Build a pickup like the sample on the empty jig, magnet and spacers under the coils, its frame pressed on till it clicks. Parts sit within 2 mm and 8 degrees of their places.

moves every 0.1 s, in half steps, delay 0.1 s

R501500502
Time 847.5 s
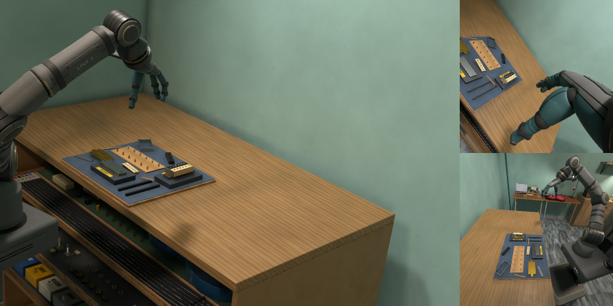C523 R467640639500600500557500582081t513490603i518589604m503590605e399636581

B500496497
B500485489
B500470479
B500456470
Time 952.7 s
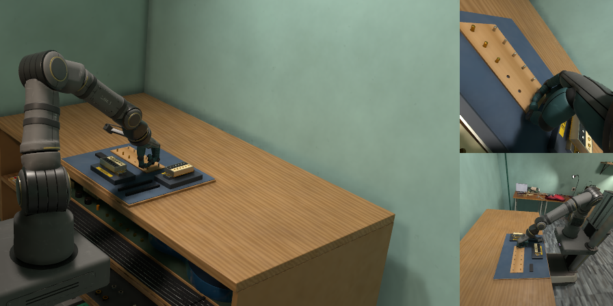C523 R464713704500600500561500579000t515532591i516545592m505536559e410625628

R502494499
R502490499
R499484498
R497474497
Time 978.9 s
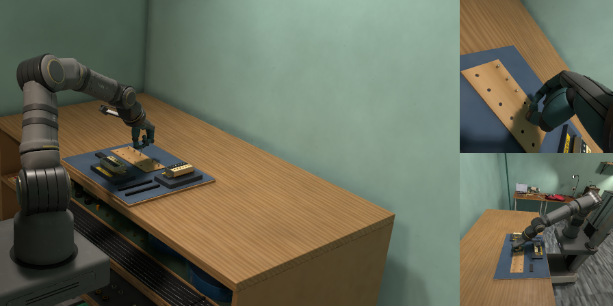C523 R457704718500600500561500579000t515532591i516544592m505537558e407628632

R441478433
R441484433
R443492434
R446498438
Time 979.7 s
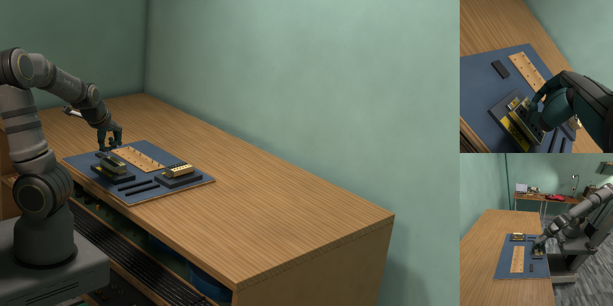C523 R437700696500600500561500579000t515532590i516544592m505537558e396620608

hold
hold
R502500499
hold
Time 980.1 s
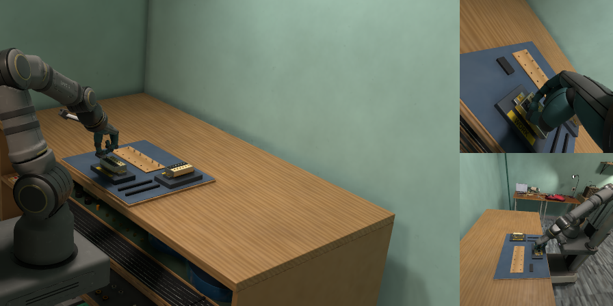C523 R436702695500600500561500579000t515532590i516545592m505537557e395620607

hold
R502500501
R505500503
hold
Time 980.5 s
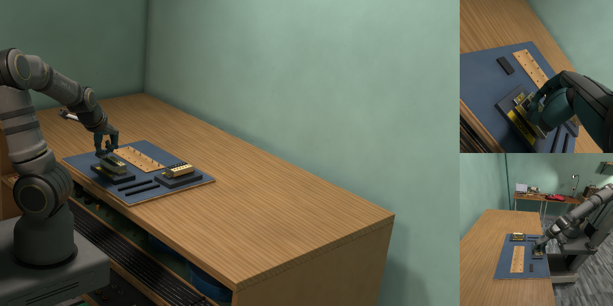C523 R436702695500600500561500579000t515532590i516545592m505537557e395621607

R502502501
R502504499
R502506499
R504508499
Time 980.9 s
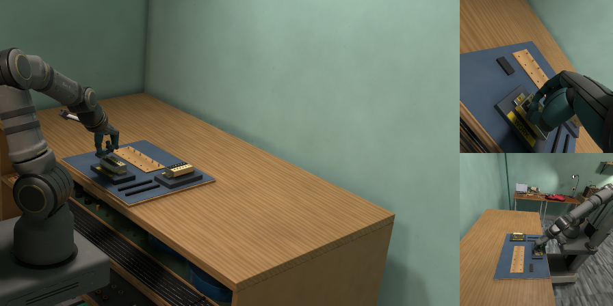C523 R436702695500600500561500579000t515532590i516545592m505537557e395621608

R501510498
R501510498
R501508498
hold
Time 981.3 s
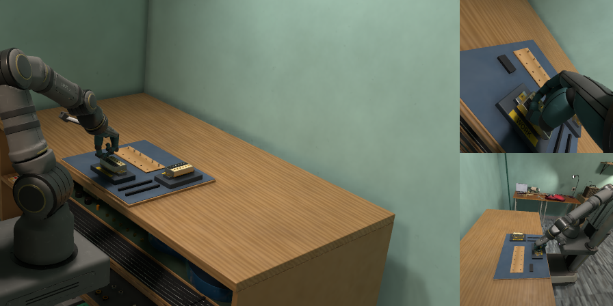C523 R436704695500600500561500579000t515532590i516545592m505537557e395621608

hold
hold
hold
hold
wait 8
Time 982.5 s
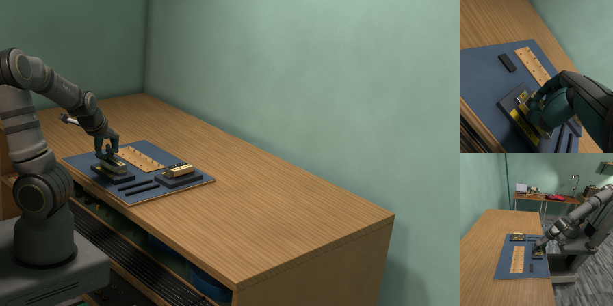C523 R436705695500600500561500579000t515532590i516545592m505537557e395621609

hold
R502498499t500502499
R502496499t500501500i500499500
R502492499t500499500i500501500
R506488500
R522484513t500498500i500502500
R540482527t500497500i499505500m500500502
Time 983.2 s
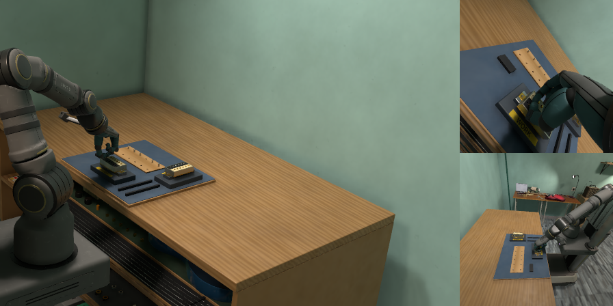C523 R436704695500600500561500579000t515532590i516545592m505537557e395621608

R563488543
R576498552m500501503
R586508560m500500502
R587514562m500500502
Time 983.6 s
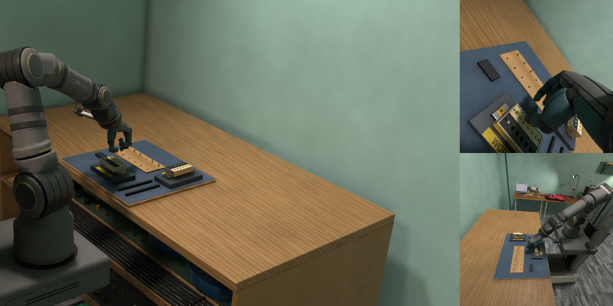C523 R446702702500600500561500579002t515529590i515550592m505537559e401621616

R584522558
R576530552m500500502
R558536538
R540540527
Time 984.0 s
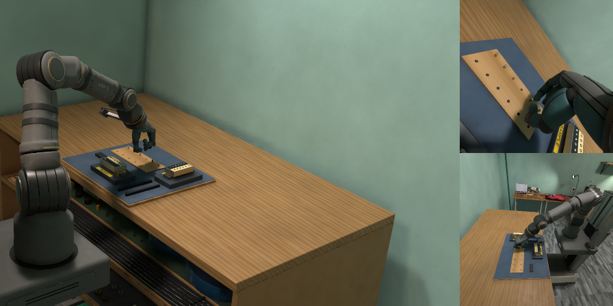C523 R461705713500600499561501579002t515529590i515550592m505537561e410626630

R520536513
R509530504
R502518499
hold
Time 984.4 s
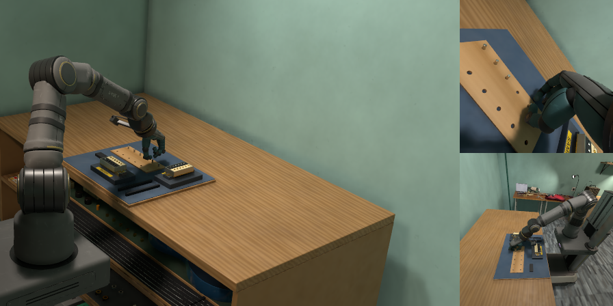C523 R466712717500600500561500579002t515529590i515550592m505537562e414630636

hold
hold
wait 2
Rt500504500i501494499
R502500499
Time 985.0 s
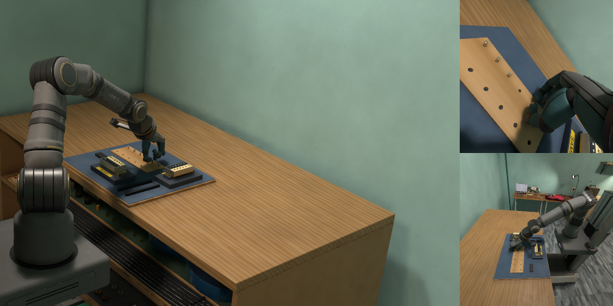C523 R466713717500600500561500579002t515529590i515550592m505537562e414630636

Rt500504501i501495500
Rt500503500i500496500
Rt500500499i500499499
Ri500498498m500500498
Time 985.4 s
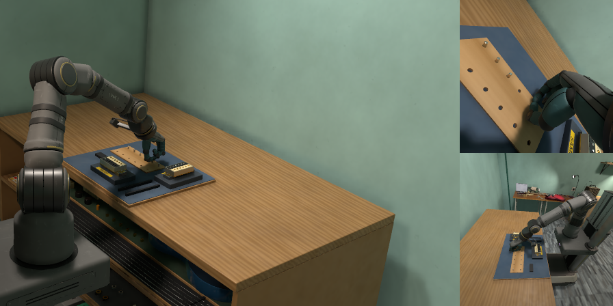C523 R466713717500600500561500579000t514532591i516545592m505537562e414630636

Rt501502498i501497498m500500497
hold
Rt500503499m500500497
hold
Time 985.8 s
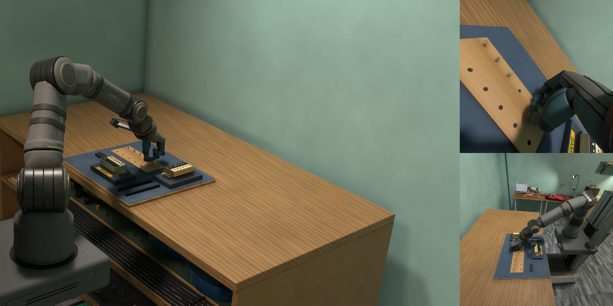C523 R466713717500600500561500579000t515532590i516545591m505537559e414631636

R502498499
R502494499
R502490499
R502486499
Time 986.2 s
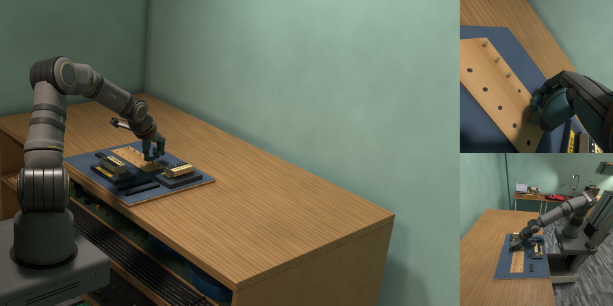C523 R466713717500600500561500579000t514532590i516545592m505537558e414630636

R497478497
R492468492
R480460480e476482473
R467456469
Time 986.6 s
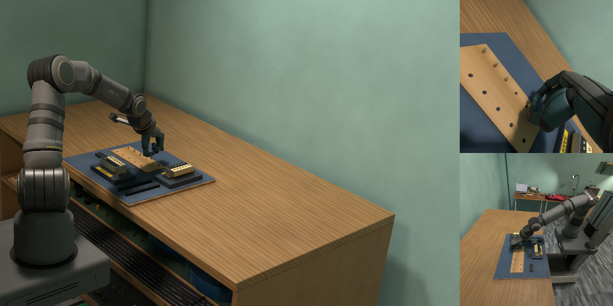C523 R465708716500600500561500579000t514532590i516545592m505537558e413629634

R451460457
R441466450
R434474445
R431482442
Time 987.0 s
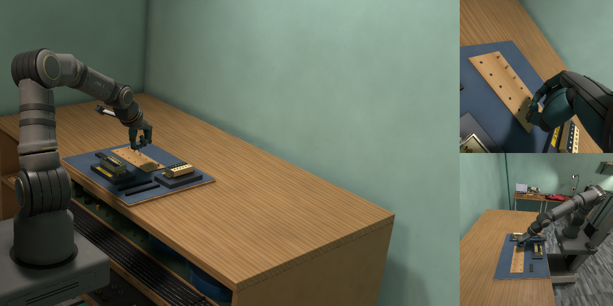C523 R454701707500600501561499579000t514532590i516545592m505537558e405622621

R433488441
R436494445
R443502451
R454510460
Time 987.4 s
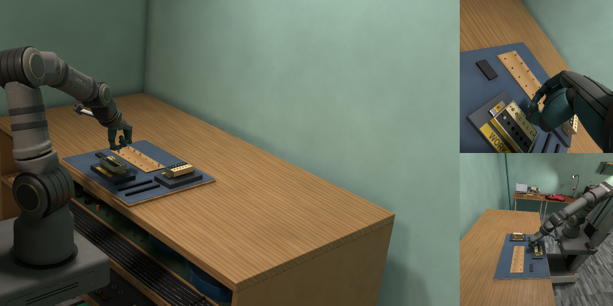C523 R443699698500600501561499579000t514532590i516545592m505537558e402619611

R470514473
R486514487
R497510497
hold
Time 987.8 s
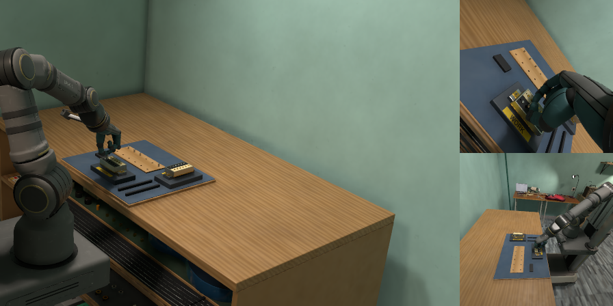C523 R437702693500600500561500579000t514532590i516545592m505537558e398619605

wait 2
R502500499
R502502499
R502504501
R502506501
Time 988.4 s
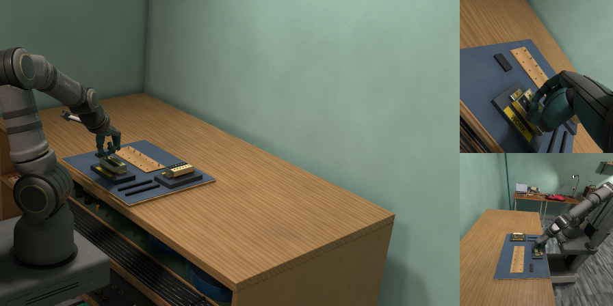C523 R437702693500600500561500579000t514532590i516545592m505537558e398619606

R500506500
R501508498
R501512498
R502510499t502502499
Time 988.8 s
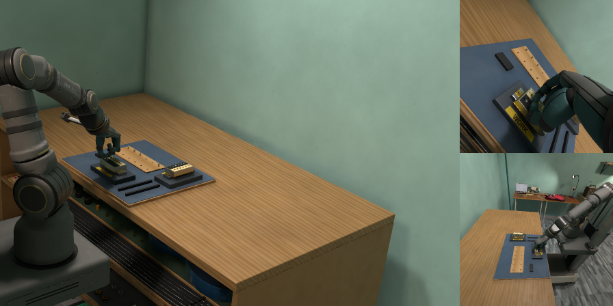C523 R437704693500600500561500579000t514532590i516545592m505537558e398619607

R502506499
hold
hold
hold
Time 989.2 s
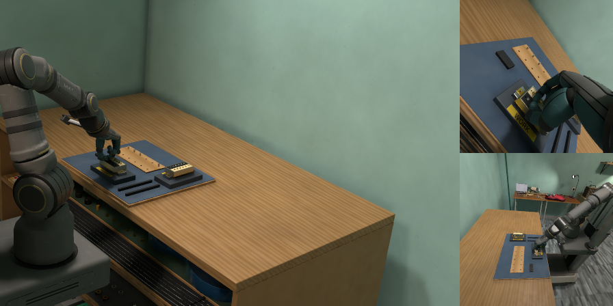C523 R437705693500600500561500579000t516532590i516544591m505537558e398620607

R502498499t500501500i500499500
R502496499t499500500i500499500
R502492499t500499500i500501500
R505488503t500498500i500502500
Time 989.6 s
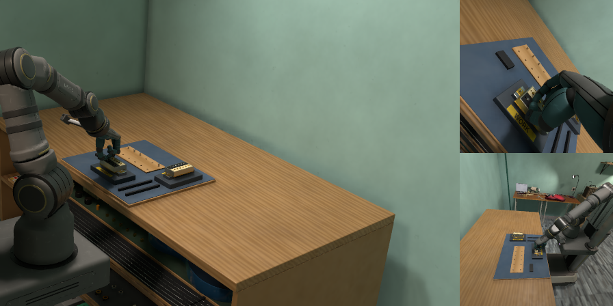C523 R437705693500600500561500579000t515532590i516544592m505537558e398620607

R522484511t501497500i500504500
R545482521t500498500i499505500m500500502
R571488535t499499500m500500503
R586498543m500500504
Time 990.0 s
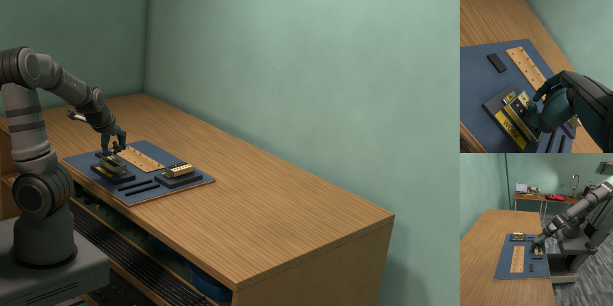C523 R442702696500600500561500579001t516529590i516549592m505537559e400619608

R596506549
R598514550
R593522548
R586530543
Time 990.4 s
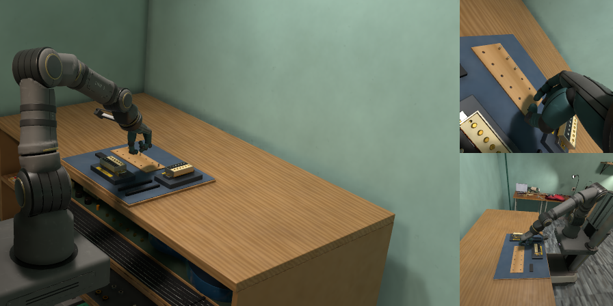C523 R460703705500600499561501579002t515529590i515550592m505537562e409621620

R566536532
R545538521
R523536510
R509530504
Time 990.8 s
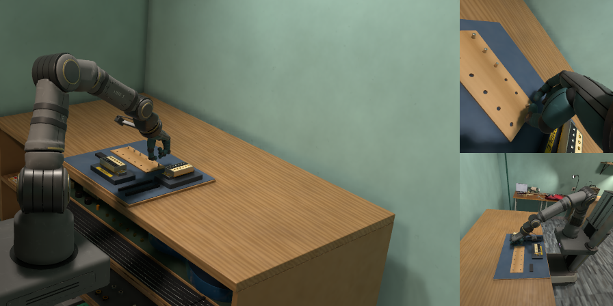C523 R471710711500600499561501579002t515529590i515550592m505537562e416626631

R502520499
hold
hold
hold
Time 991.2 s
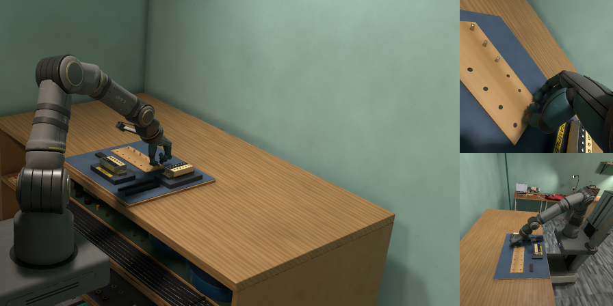C523 R471713711500600500561500579002t515529590i515550592m505537562e418628633

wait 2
R502498499t500505500i500495500
hold
Rt500505500i501495500
Rt500503500i501495499
R500500500t500500499i500498499
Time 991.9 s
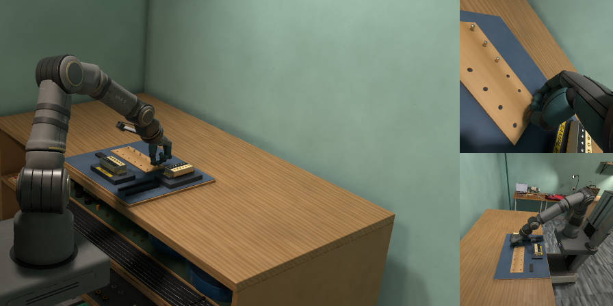C523 R471713711500600500561500579000t515533591i516546592m505537562e418628633

Ri500498498m500500498
Rt500501498m500500497
Rt500503499i500498499
Rm500500498
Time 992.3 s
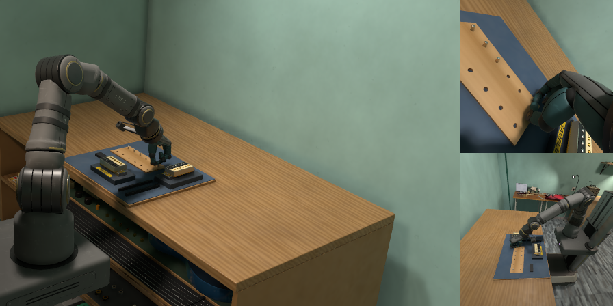C523 R471713711500600500561500579000t515532590i516545591m506537560e418628633

hold
R502498499
R502496499
R502490499
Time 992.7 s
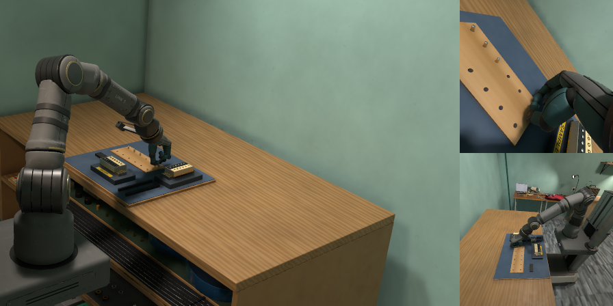C523 R471713711500600500561500579000t514533590i516546592m506537558e418628633

R502486499
R497478497
R492468492e482490486
R477460483
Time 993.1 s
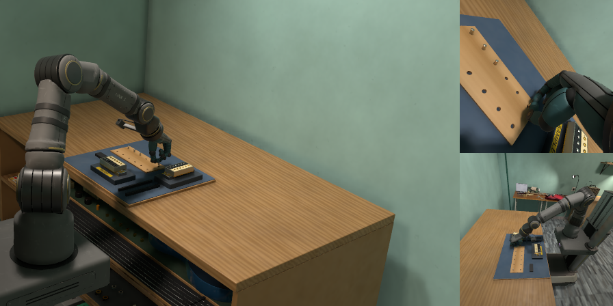C523 R471711711500600500561500579000t514533590i516546592m506537558e417627632

R460456475
R445460465
R433466458
R427474453
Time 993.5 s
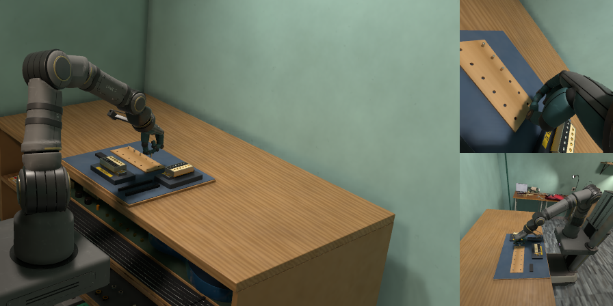C523 R464703707500600500561500579000t514533590i516546592m506537558e412623625

R423482450
R425490452
R427496453
R437502459
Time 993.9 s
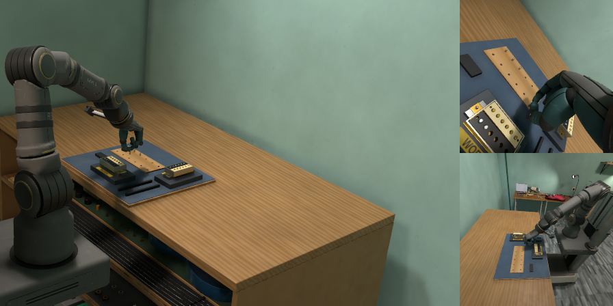C523 R450699698500600501561499579000t514533590i516545592m506537558e406618611

R449510466
R467514478
R485514490
R495510497
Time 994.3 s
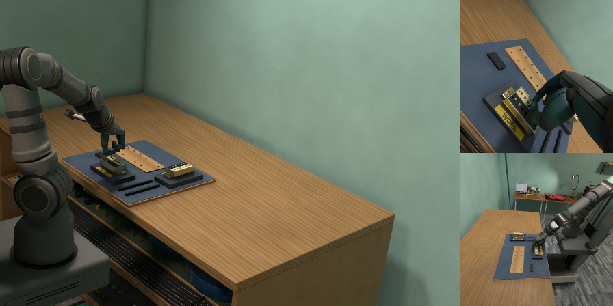C523 R440701692500600500561500579000t514533590i516545592m506537558e401618604

hold
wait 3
R502500499
R502502499
R500506500
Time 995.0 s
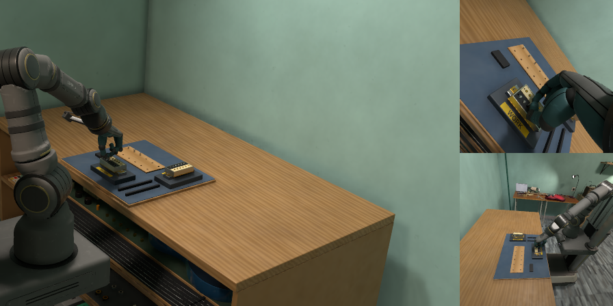C523 R439702691500600500561500579000t514533590i516545592m506537558e401618604

R500508500
R501510498
R503510497
R501508498
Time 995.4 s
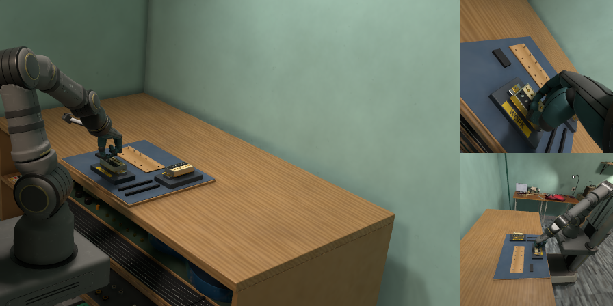C523 R439704691500600500561500579000t514533590i516545592m506537558e400618605

R502506499
R502502499
hold
hold
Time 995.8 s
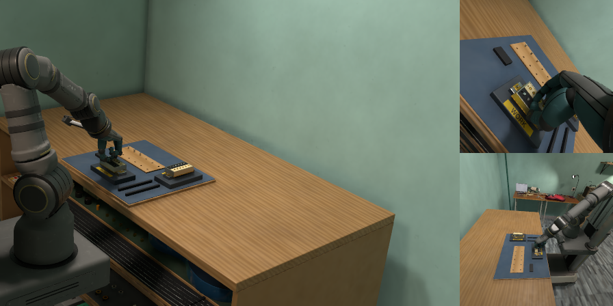C523 R439705691500600500561500579000t514533590i516545592m506537558e400618606

R502498499t501501499i500499499
R502496499t500500499i500499500
R502492499t500499500i500501500
R503488503t500498500i500502500
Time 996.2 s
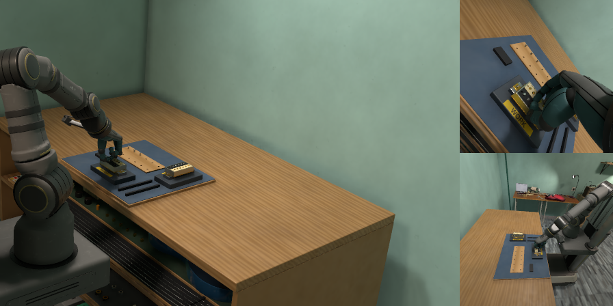C523 R439705691500600500561500579000t515533590i516545592m506537558e400618605

R512484522500502500500t500497500i500503500
R524482545500504500500i499504500m500500502
R538486573500506500500t500498500m500500503e502518568
R545496590500506500500e499530589
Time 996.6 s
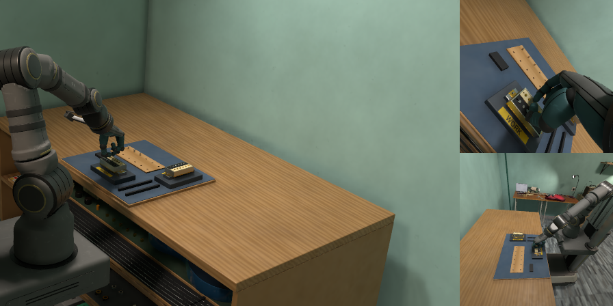C523 R440702695500600500562500579000t514530590i515548592m506537559e401619608

R549508599500506500500e503542603
R550516601502506499500m500500501
R549524597502506501500
R544530588502504501500
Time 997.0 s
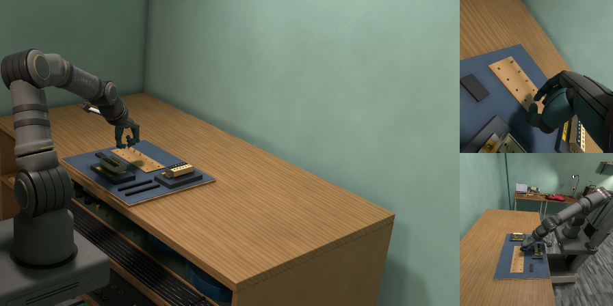C523 R449703713500600499565500576002t514529590i515550592m506537561e402626626

R535536569502504501500
R525538547502504499500
R513536524
R506530509
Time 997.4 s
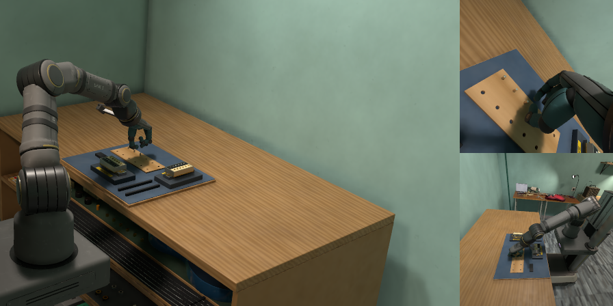C523 R456709726500600499567501574002t514529590i515550592m506537562e406635640

R502518501
hold
hold
hold
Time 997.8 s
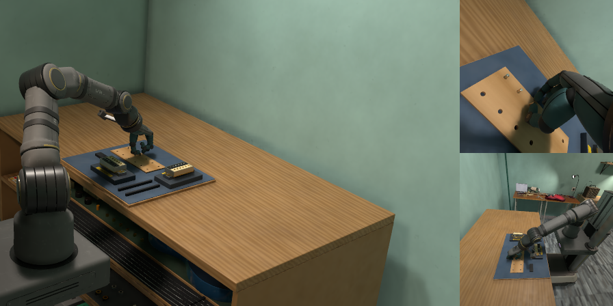C523 R456713728500600500568500573002t514529590i515550592m506537562e406638642

hold
hold
hold
R501498498
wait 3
R502498499t500505500i501495500
hold
R504498499i501495499
